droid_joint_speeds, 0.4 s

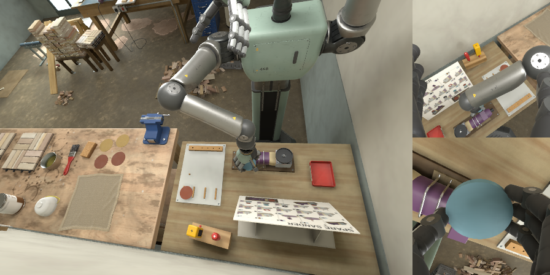R joints 105 27 -123 116 -61 1 -125, 445 -128 137, 1 0 -100, 52 -86 0, 67, tips 0 -45 145, 23 33 146, 0 40 146, -23 33 146. L joints 163 -1 -82 79 -78 25 -120, 388 -188 774, 69 -38 -61, -58 -80 -15, 126, tips 0 76 145, 23 -74 147, 0 -74 147, -23 -74 147. Torso joints 859. Base. Camera 824 -91 1087, -46 -24 -85, -12 97 -21

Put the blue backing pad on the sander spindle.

[0.05, -0.46, 0.05, -0.01, 0.08, 0.07, -0.91, 0.58, 0.000, 0.000, 0.000, 0.000, 0.000, 0.000, 0.000, 0.000, 0.000, 0.000, 0.000, 0.000, 0.00, 0.00, 0.00, 0.00, 0.00, 0.00, 0.00, 0.00, 0.000, 0.000, 0.000, 0.000, 0.000, 0.000, 0.000, 0.000, 0.000, 0.000, 0.000, 0.000, 0.000, 0.000, 0.000, 0.000]
